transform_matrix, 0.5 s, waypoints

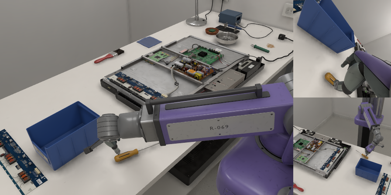R 519 241 885, -8 -25 -96, 95 -32 0, 25, tips 15 17 122, 16 77 123, 6 36 87, -9 31 78, -18 32 70. Camera -45 626 1596, 57 -56 -59, -71 -70 -2
matrix: 0.311 0.947 -0.084 0.519 0.912 -0.322 -0.253 0.241 -0.266 0.002 -0.964 0.885; gripper: 0.025; thumb: 0.015 0.017 0.122; index: 0.016 0.077 0.123; middle: 0.006 0.036 0.087; ring: -0.009 0.031 0.078; little: -0.018 0.032 0.070

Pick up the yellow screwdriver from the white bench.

matrix: 0.313 0.946 -0.086 0.517 0.913 -0.325 -0.248 0.246 -0.263 -0.001 -0.965 0.877; index: 0.015 0.078 0.123; little: -0.017 0.032 0.070
